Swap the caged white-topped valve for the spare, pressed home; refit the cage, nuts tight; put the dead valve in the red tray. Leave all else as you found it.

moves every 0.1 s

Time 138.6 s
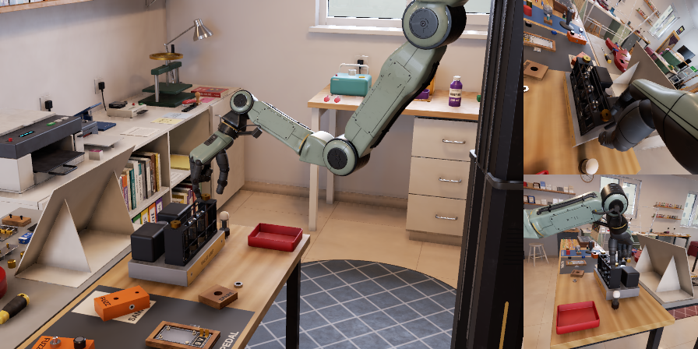C519 R463663700500600500411500454026t520527649i519591651m508552590r487548580e555627669

R517500513i500494499
R521500502i500493499
R522501491i501492498
R515501479i500494499
R505501473
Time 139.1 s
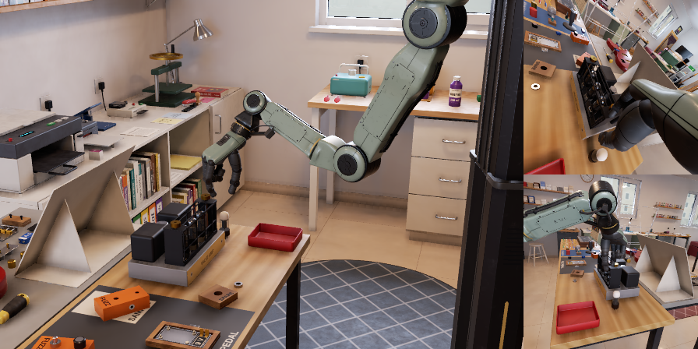C519 R471663697500600500411500455022t520527649i520583649m508552590r487548580e561630666

R490500479i500501500
R480501490i500502500
R479501503i500502500
R484500515i499504501
R492499521
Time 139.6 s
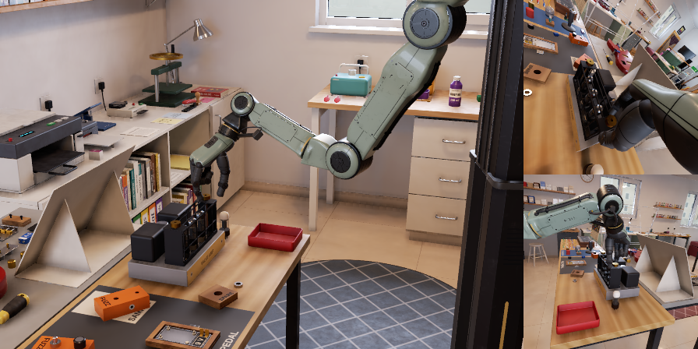C519 R463663695500600500411500454025t520527649i520589650m508552590r487548580e556628667

R500499522
R509500519i499496500
R517501513i500494499
R522500502i500493499
R522500491i501492499
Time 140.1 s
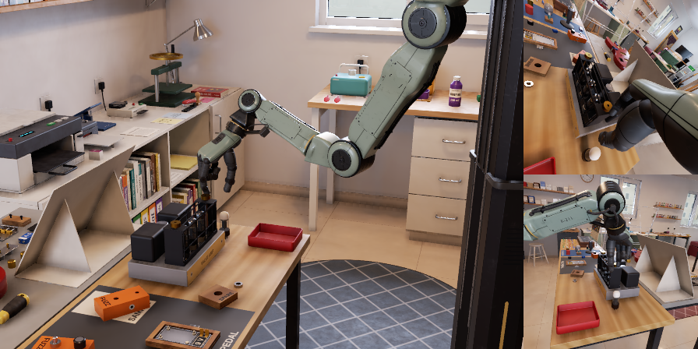C519 R469663702500600500411500455024t520527649i519586650m508552590r487548580e558628669

R514501479i500494499
R504501473
R491500480i500501500
R480500490i500503501
R479501503
